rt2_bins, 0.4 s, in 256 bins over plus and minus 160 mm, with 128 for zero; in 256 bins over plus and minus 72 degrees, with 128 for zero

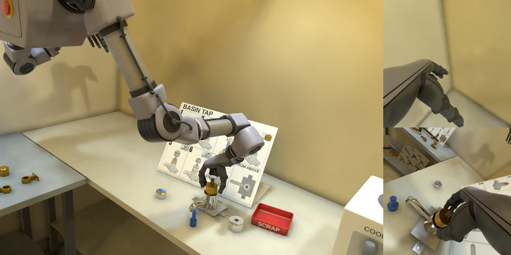R 393 -354 81, 0 -1 -100, -8 100 -1, 50, tips 15 14 125, 23 80 126, 5 79 125, -11 41 65, -27 38 58. L 536 447 427, 46 -18 -87, -52 -85 -10, 96, tips 15 12 123, 26 -105 124, 5 -106 125, -16 -106 122, -40 -102 103. Base. Camera -436 -921 671, 72 59 -36, 66 -75 8

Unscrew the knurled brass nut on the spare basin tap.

0 127 128 128 128 128 46 125 128 128 128 128 128 128 128 128 128 128 128 128 128 128 128 128 128 128 128 128 128 0 128 128 128 128 128 128 128 128 128 128 128 128 128 128 128 128 128 128
